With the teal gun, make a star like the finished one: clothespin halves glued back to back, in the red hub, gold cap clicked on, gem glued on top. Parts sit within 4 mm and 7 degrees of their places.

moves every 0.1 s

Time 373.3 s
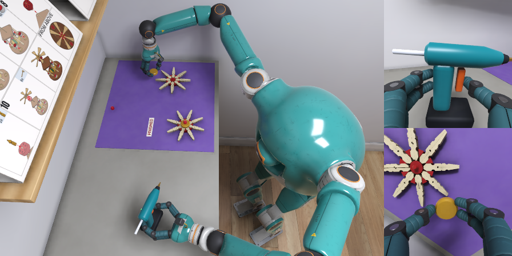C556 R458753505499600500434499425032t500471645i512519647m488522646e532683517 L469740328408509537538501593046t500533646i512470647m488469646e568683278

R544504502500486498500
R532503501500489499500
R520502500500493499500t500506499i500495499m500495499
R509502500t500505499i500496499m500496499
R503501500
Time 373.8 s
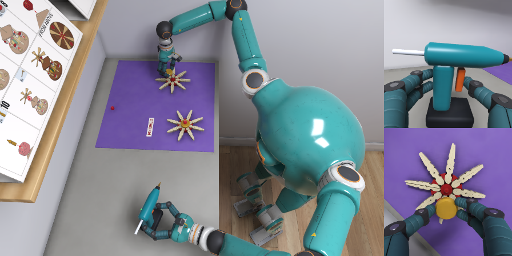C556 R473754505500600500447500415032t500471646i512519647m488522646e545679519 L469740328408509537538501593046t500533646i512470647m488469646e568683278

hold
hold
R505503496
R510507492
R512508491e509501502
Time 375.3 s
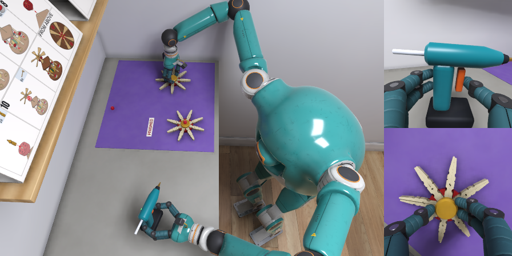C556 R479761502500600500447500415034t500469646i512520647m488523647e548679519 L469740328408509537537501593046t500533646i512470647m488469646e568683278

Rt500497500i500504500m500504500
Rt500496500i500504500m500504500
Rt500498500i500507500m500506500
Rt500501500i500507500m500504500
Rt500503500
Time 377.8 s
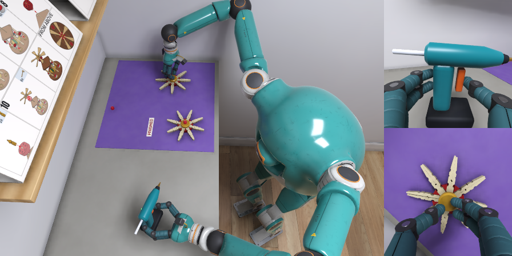C556 R478756503500600500447500415008t500487646i512512647m488514647e549678519 L469740328408509537537501593046t500533646i512470647m488469646e568683278

Rt500501500i500499500m500498500
Rt500504498i500496498m500497499
Rt500501500i500499500m500497500
R500502500
R500505500
R500508500t500499500
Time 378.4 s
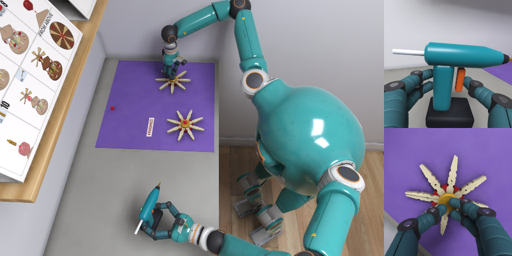C556 R478757503500600500447500415003t500489646i512510647m488510647e549678519 L469740328408509537537501593046t500533646i512470647m488469646e568683278

R500508500
R500508500
R501511500i500501500
R501514500
R501517500
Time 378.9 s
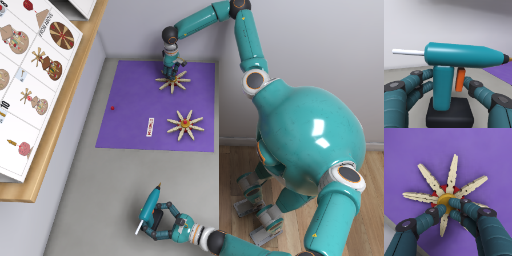C556 R478758503499600500447499415003t500489645i512509646m488510646e548678519 L469740328408509537538501593046t500533646i512470647m488469646e568683278

R500518500
Rt500501500i500500501m500499500
Rt500504499i500497500m500496499
Rt500505498i500497499
Rt500505499m500496499
R501517501
hold
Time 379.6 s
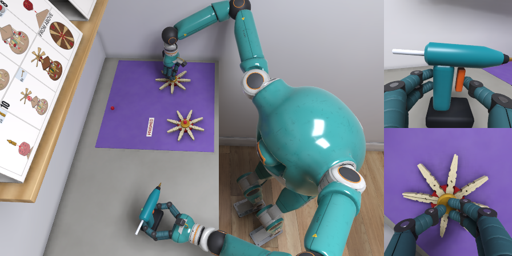C556 R478759503499600500447500415002t500489644i512508645m488508645e548678519 L469740328408509537538500593046t500533646i512470647m488469646e568683278

R501510500e499503501
R501497500e503503502
R500485500
R500477500
R501481500t500496502i500504502m500504502
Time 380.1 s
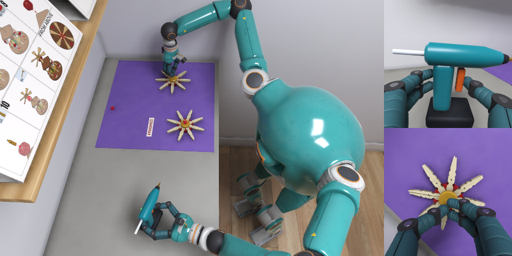C556 R478753503500600500447500415000t500493643i512506644m488505645e550678519 L469740328408509537537501593046t500533646i512470647m488469646e568683278

R501491500
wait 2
Rm500501500
Rt500498501i500502501m500503501
Rt500486505i500514504m500515504
Rt500464507i500532506m500533506
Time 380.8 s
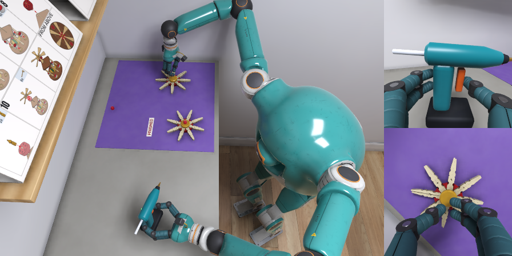C556 R478751503500600500447500415010t500486647i512513648m488513648e550678519 L469740328408509537537501593046t500533646i512470647m488469646e568683278

Rt500455504i500545504m500554501
Rt500452497i500551497m500542499
Rt500470495i500536494m500527497
Rt500482495m500518495
Rt500491496i500508497
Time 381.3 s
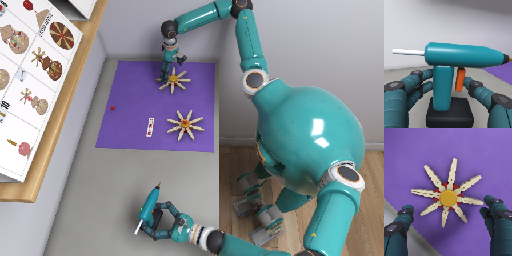C556 R478751503500600500447500415118t500431648i512569649m488564650e550678519 L469740328408509537537501593046t500533646i512470647m488469646e568683278

Rt500493497
R498500499t500504498i500495499m500497498
R493500496t500512499i500489499m500489499
R488500492t500512500i500489500
R485499490t500511500i500489500m500489500
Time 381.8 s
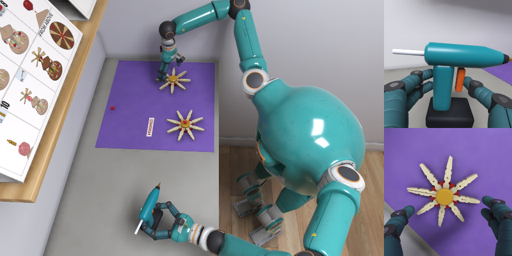C556 R476751501500600500447500415110t500436645i512563647m488563647e547678519 L469740328408509537537501593046t500533646i512470647m488469646e568683278

R482499489t500507500i500488500m500489500 L500499500
R478500487t500506500i500489500m500488500
R475501485t500505500i500489500m500489500
R474501484t500506500i500489497m500488497
R473501483t500507500i500489494m500488493
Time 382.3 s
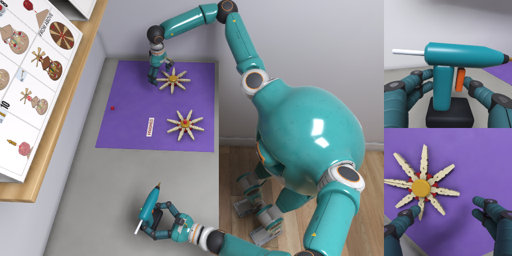C556 R464751494500600500447500415084t500445646i512547646m488547646e535681517 L469740328408509537537501593046t500533646i512470647m488469646e568683278

R472501483t500508500i500488488m500487488
R472501483t500509498i500488487m500488487
R472502483t500509494i500489489m500490490
R472502482t500509491i500490495m500490495
R473503482t500510488i500491498m500491498
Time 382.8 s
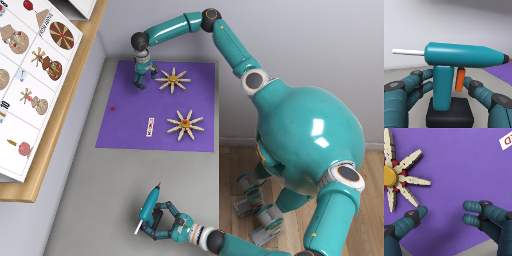C556 R449752484500600500447500415052t500459641i512529631m488528631e519688511 L469740328408509537537501593046t500533646i512470647m488469646e568683278

R473503483t500511489i500495500m500495500
R472503483t500510493i500495500m500496500
R473504483500500500500t500507496
R473505483t500506499m500498500e475510479
R473505483t500505500e476508477
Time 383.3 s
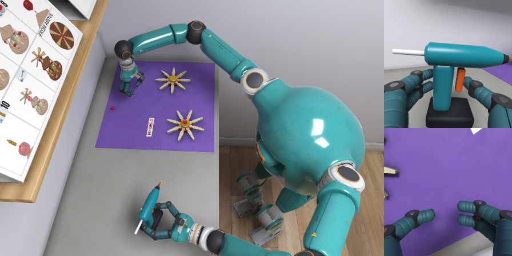C556 R434754475500600500447500415031t500473629i512521631m488522631e504695501 L469740328408509537537501593046t500533646i512470647m488469646e568683278

R473504483t500504500
R474506484t500505499i500498499m500498499
R475506485t500500499i500499500m500499500
R476506485t500501500i500501500m500501500
R478505486i500501500m500501500
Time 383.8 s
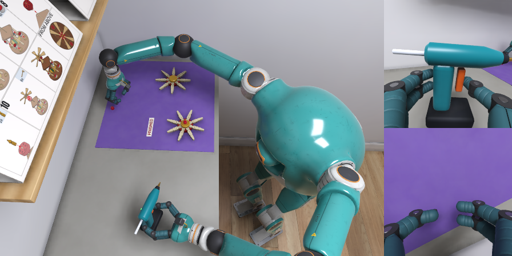C556 R421757466500600500447500415026t500477629i512520630m488520630e492700486 L469740328408509537537501593046t500533646i512470647m488469646e568683278

R481504488
R485504491
R489503493
R492502495
R494501496500500500500
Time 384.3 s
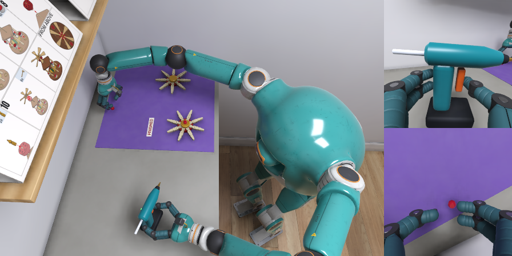C556 R412759461500600500447500415026t500477629i512521630m488521630e486703474 L469740328408509537537501593046t500533646i512470647m488469646e568683278

R497501498
hold
hold
hold
R498509500
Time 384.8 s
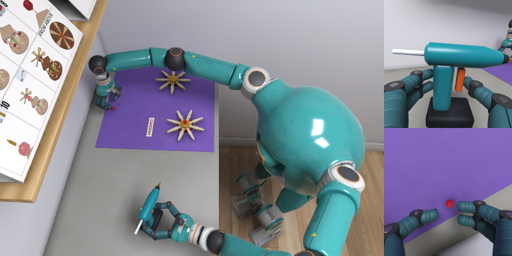C556 R412759460500600500447500415026t500477629i512521630m488521630e485704473 L469740328408509537538501593046t500533646i512470647m488469646e568683278

R497517500
R498519499
R499515500
R499512500
R500510500
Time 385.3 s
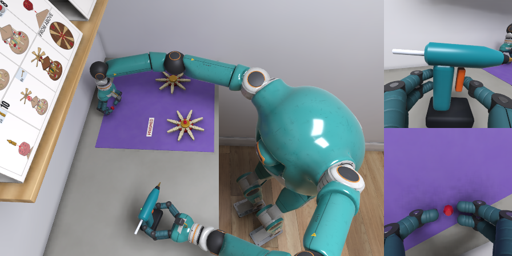C556 R411767460500600500447500415026t500477629i512521630m488521630e485708471 L469740328408509537537501593046t500533646i512470647m488469646e568683278

R500506500
hold
Rt500504500i500496500m500496500
Rt500505500i500495500m500495500
Rt500505500
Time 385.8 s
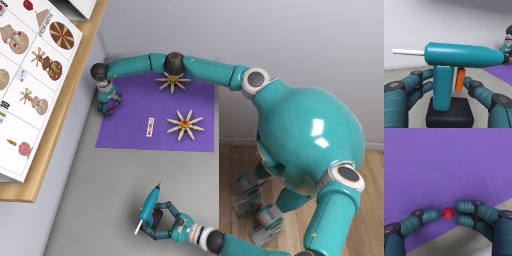C556 R410769460500600500447500415021t500480629i512518630m488519630e485708471 L469740328408509537537501593046t500533646i512470647m488469646e568683278

Ri500495500m500495500
Rt500503500i500495500m500495500
Ri500495500m500495500
Rt500503500i500495500m500495500
R500501500t500504500i500495500m500495500
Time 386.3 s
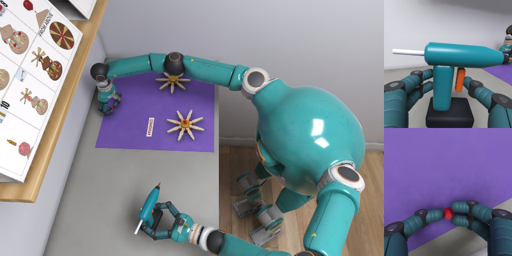C556 R411769460500600500447500415010t500484629i512512630m488512631e485708471 L469740328408509537537501593046t500533646i512470647m488469646e568683278

Rt500499500i500495500m500501500
Ri500495500m500501500
Rt500501499i500500499m500498499
Rt500503499m500497499
R500500501
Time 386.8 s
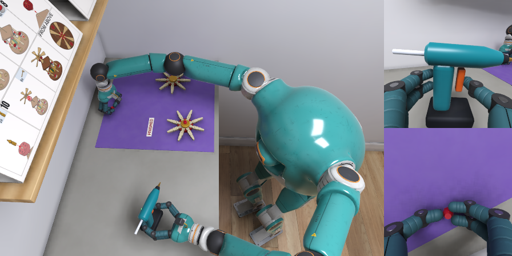C556 R410769460500600500447500415009t500484629i512509630m488512631e485708471 L469740328408509537537501593046t500533646i512470647m488469646e568683278

R500498500
R500495500i500499500
R500494500
R500494500
hold
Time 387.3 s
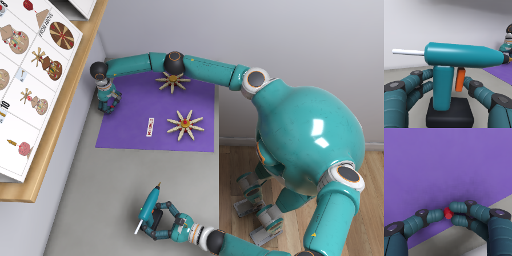C556 R410767460500600500447500415008t500485629i512510630m488512631e485707471 L469740328408509537538501593046t500533646i512470647m488469646e568683278

hold
hold
R501488500
R502475499500499500500
R507468492499492501500
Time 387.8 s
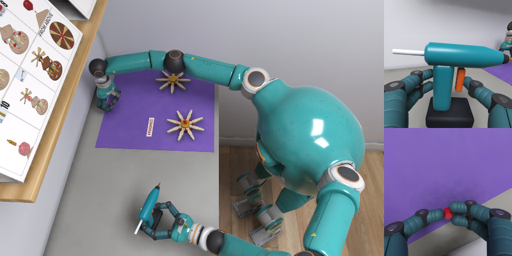C556 R411762460500600500448500415008t500485629i512510630m488512631e485705471 L469740328408509537538501593046t500533646i512470647m488469646e568683278

R513469482498482501500
R522473470497471502500
R529478460495463503500
R533481455495462504500
R534483452496464505500
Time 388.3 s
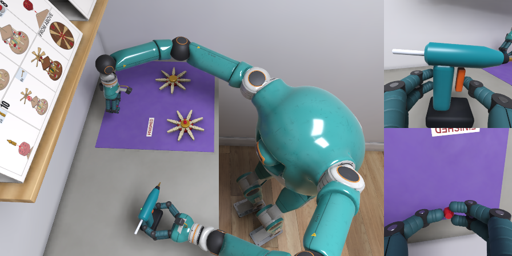C556 R423748443497600492498492400008t500485629i512510630m488512631e491698483 L469740328408509537538501593046t500533646i512470647m488469646e568683278

R532486454497466505500
R530488458497465505500
R528490462496460507500e505494506
R526491464496455510500
R527491462497453512500
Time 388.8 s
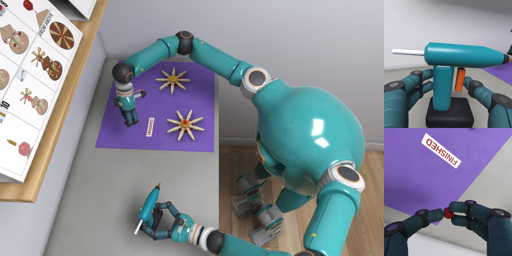C556 R440741421492598482566492425008t500485629i512510630m488512631e494695487 L469740328408509537538501593046t500533646i512470647m488469646e568683278

R529492460498453513500
R531491457498453514500
R532491455498453515500
R534491453499453516500
R535491452500453518500e492500486
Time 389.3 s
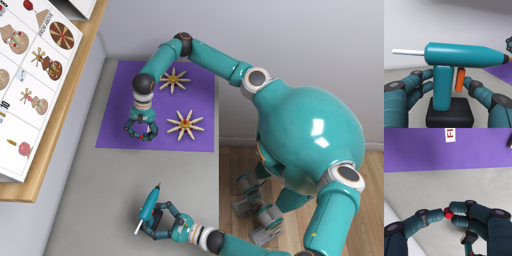C556 R457736398487594468599514504008t500485629i512510630m488512631e492696484 L469740328408509537537501593046t500533646i512470647m488469646e568683278

R535491451500454520500e490499480
R535491451500456520500e489500478
R534491453501456522500
R532490455501457523500
R524494460501467518500
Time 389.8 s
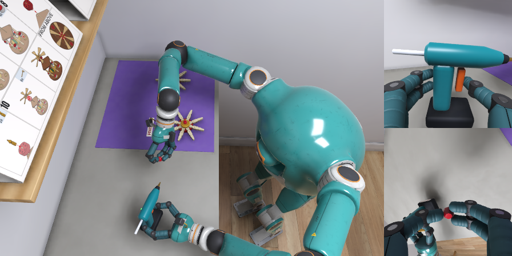C556 R476732372483588456552546572008t500485629i512510630m488512631e486696471 L469740328408509537537501593046t500533646i512470647m488469646e568683278

R515495464501478512500
R504497470501489506500
R497499474
R494500481
R494500487
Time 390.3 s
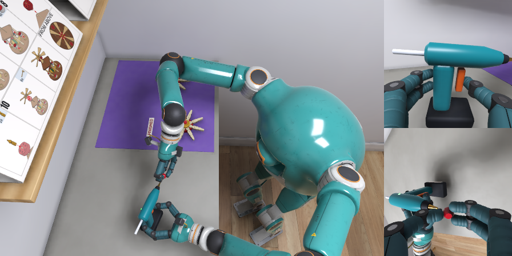C556 R479730357483587453530550581008t500485629i512510630m488512631e482697457 L469740328408509537537501593046t500533646i512470647m488469646e568683278

R496500493
hold
hold
hold
Lt500492498i500506499m500505500
Lt500489497i500508498m500507499
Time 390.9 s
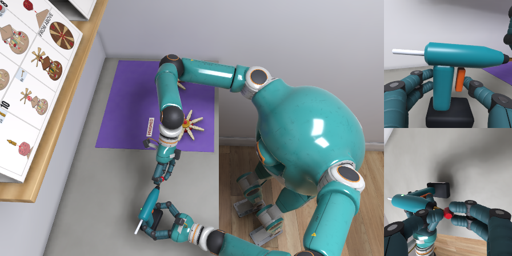C556 R478730355483586453530550581008t500485629i512510630m488512631e482697455 L469740328408509537538501593046t500532646i512470647m488469647e568683278

Lt500488497i500509498m500508499
Lm500509499
Li500509498
hold
Rt500501500i500498499m500497498
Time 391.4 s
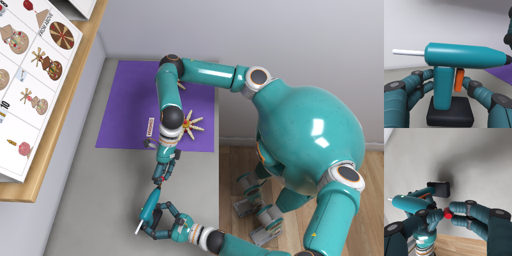C556 R478730355483586453530550581008t500485629i512510630m488512631e482697455 L469740328408509537537501593042t500530645i512471646m488471647e568683278

Lt500492499i500506499m500505499
Lt500493499
Lt500494499i500505499m500504499
Li500505499
Lt500494499i500504499m500504499
hold
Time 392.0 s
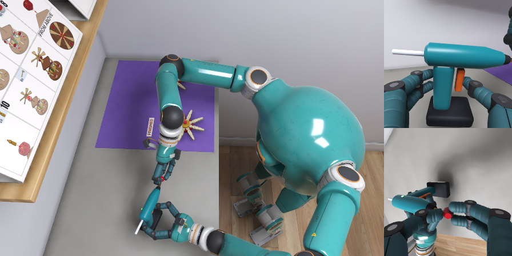C556 R478730355483586453530550581008t500485630i512509630m488512631e482697455 L469740328408509537537501593045t500532646i512470646m488469647e568683278

Lt500495499m500504499
hold
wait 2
R504499511
R508499522
R510500533e507494534
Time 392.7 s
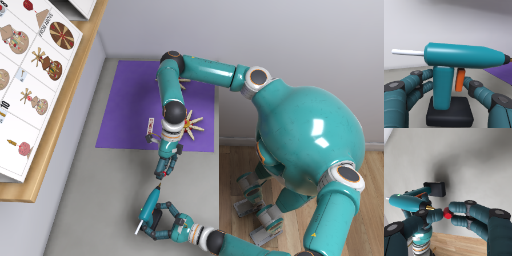C556 R479730359482586453530550581008t500485630i512509630m488512631e483697460 L469740328408509537538501593045t500532646i512470646m488469647e568683278

R510502541500499500500
R507503548504493502500
R503504553509487504500
R501505556510484505500
R500506558510484505500
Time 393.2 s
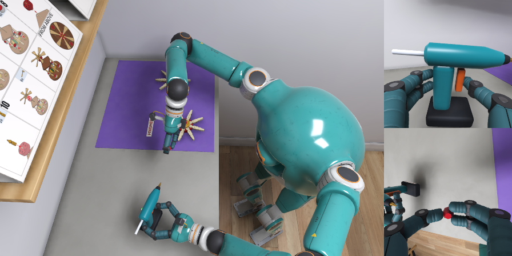C556 R482732389485590459511543590008t500485630i512509630m488512631e492694484 L469740328408509537538501593045t500532646i512470646m488469647e568683278

R500505559509485504500
R501505559509485503500
R501506559509484503500
R500506558509483503500
R501506559510483503500
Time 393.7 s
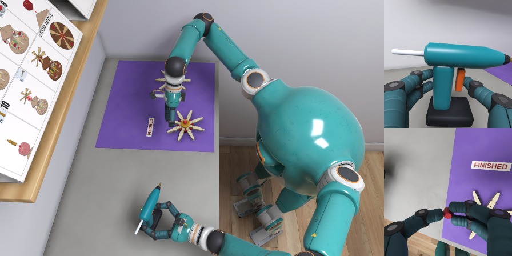C556 R482735421489595469481528594008t500485630i512509630m488512631e513688507 L469740328408509537538501593045t500532646i512470646m488469647e568683278

R501507559510482503500
R501508559510480502500
R500508558510479502500
R500509558511478501500e532491511
R500510558511478501500e527495509
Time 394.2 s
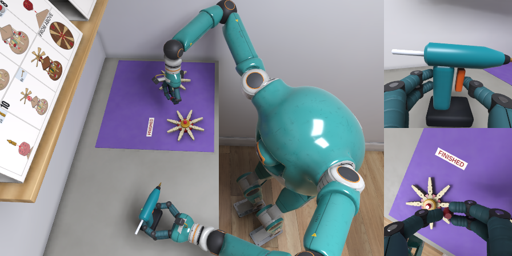C556 R482740452495598483447511584008t500485630i512509630m488512631e535680516 L469740328408509537538501593045t500532646i512470646m488469647e568683278

R500511558509481500500
R501513559507486499500
R502514558505489499500
R502515558505489500500
R501516557505488500500e518500502
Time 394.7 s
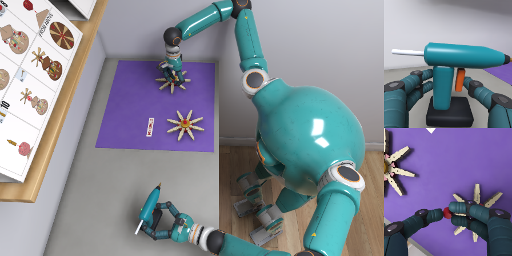C556 R481746481498600491429505570008t500485630i512509630m488512631e549677519 L469740328408509537538501593045t500532646i512470646m488469647e568683278

R501517555505488499500e511502502
R501517549505488499500e506501501
R501516543505489499500e503500501
R500513532504492499500e500501501
R500508520503495499500
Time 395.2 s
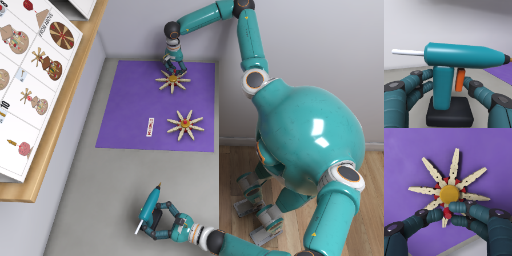C556 R481755506500600499416501555008t500485630i512509630m488512631e553678520 L469740328408509537538501593045t500532646i512470646m488469647e568683278

R500504509502497500500
hold
hold
hold
R496505491
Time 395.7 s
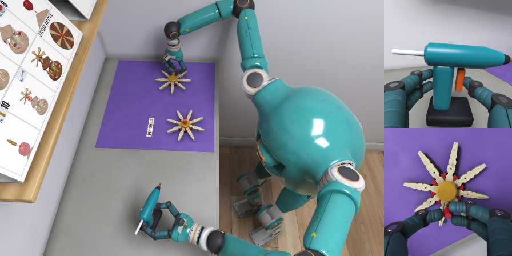C556 R481756507500600500415500553008t500485630i512509630m488512631e553678520 L469740328408509537538501593045t500532646i512470646m488469647e568683278

R492511484
R492512485
R496510492
R499510496
R500509499
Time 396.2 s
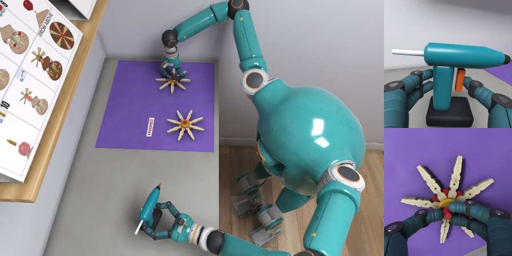C556 R479762502500600500415500553008t500485630i512509630m488512631e547679519 L469740328408509537538501593045t500532646i512470646m488469647e568683278

R500505500
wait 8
Rt500501500i500499500m500499500
Rt500499500i500499500m500499500
Rt500498500i500502500m500502500
Rt500497500i500503500m500503500
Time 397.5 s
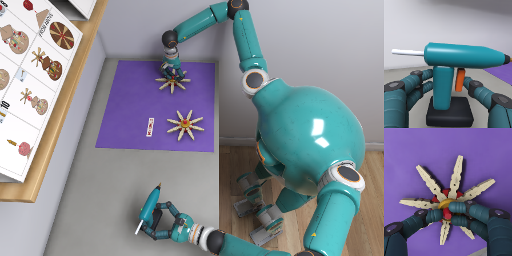C556 R479763502500600500415500553009t500484629i512509630m488512630e547679519 L469740328408509537537501593045t500532646i512470646m488469647e568683278

Rt500496500i500505500m500505500
Rt500494501i500509500m500507500
R500501500t500494502i500510501m500507501
Rt500495502i500509501m500507501
Rt500495502i500504501
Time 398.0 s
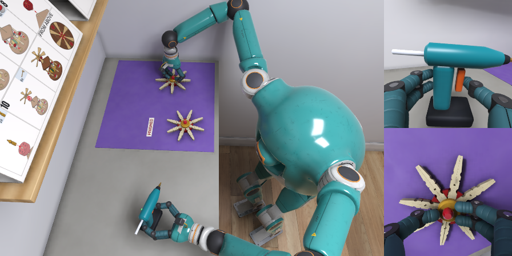C556 R479763502500600500415500553023t500478630i512519630m488518630e547679519 L469740328408509537538501593045t500532646i512470646m488469647e568683278

Rt500501500m500504501
R500497501t500503499 Li500504500
R500489501
R500479500i500500501m500499500
R500471500i500499500m500498500
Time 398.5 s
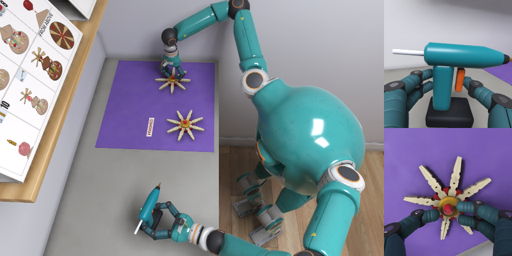C556 R479758502500600500415500553024t500479629i512520631m488522631e548678519 L469740328408509537537501593046t500532646i512469647m488469647e568683278

R500470500m500497500e507501501
R500476500
R500486500
R500494500
hold
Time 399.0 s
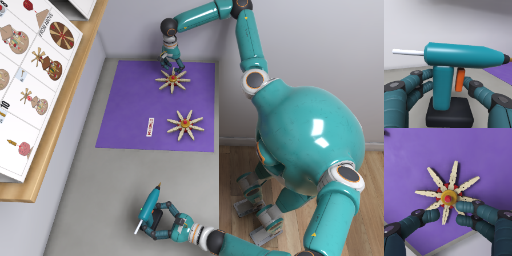C556 R478748502500600500415500553022t500480629i512520631m488519631e551678519 L469740328408509537537501593046t500532646i512469647m488469647e568683278

hold
R505497489500503500500 L500495500
R510493477500507500500 L500490500e506500496
R515489463500512501500 L501487500e508499495
R519487452499515501500 L501488500e508499495
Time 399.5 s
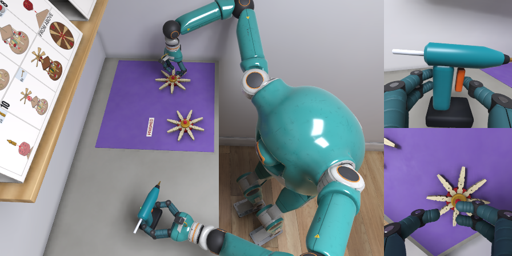C556 R482745493500600500421500561022t500480629i512520631m488519631e552677519 L469737328408509537537501593046t500532646i512469647m488469647e570682277

R521485447499516500500 L501487500e508497496
R521485446499516499500 L501487500e508498496
R521485445499516500500 L500488500e507499496
R522485446499517500500 L500489500e505501497
R520486450499516499500 L500493500
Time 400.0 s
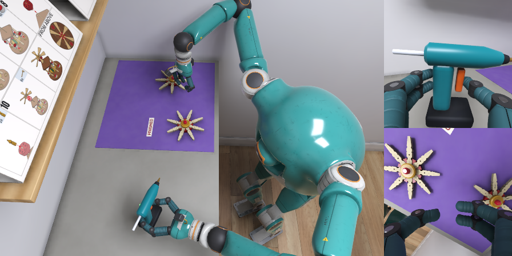C556 R495737464499600501443499582022t500480629i512519631m488519631e547676518 L469730328408509537538501593046t500532646i512469647m488469647e574682275

R517489457498514499500
R513491468498510500500
R509494479499506500500
R504497490500503499500
hold
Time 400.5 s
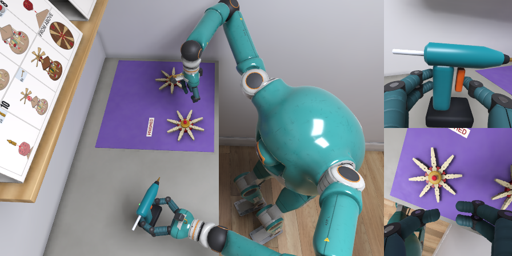C556 R501733450500600500456500590022t500480629i512519631m488519631e537678516 L469730328408509537537501593046t500532646i512469647m488469647e574681274

R500500500
hold
R500500500
B499503496
B497509490
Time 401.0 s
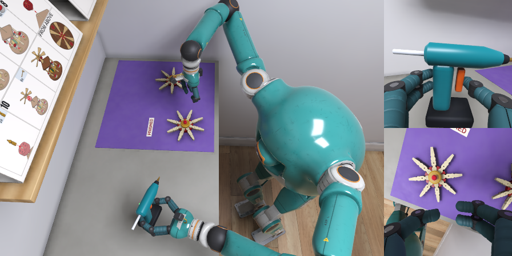C556 R502733450500600500457500590022t500480629i512519631m488519631e537678516 L468730329408509538538501592046t500532646i512469647m488469647e574682274

B495516483
B494523476
B493528471
B492531467
B491533464
